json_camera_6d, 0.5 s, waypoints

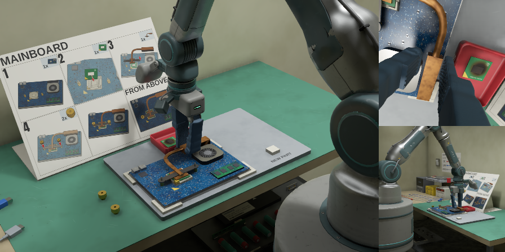R -14 39 1283, 2 85 53, -56 -43 71, 28. Camera 710, -5 -87 -49
{"arm": {"position": [-0.014, 0.039, 1.283], "rotation": [-0.829, 0.308, -0.467, -0.559, -0.427, 0.711], "gripper": 0.028}}

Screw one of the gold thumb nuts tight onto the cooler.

{"arm": {"position": [-0.025, 0.017, 1.253], "rotation": [-0.720, 0.370, -0.588, -0.694, -0.367, 0.620], "gripper": 0.028}}
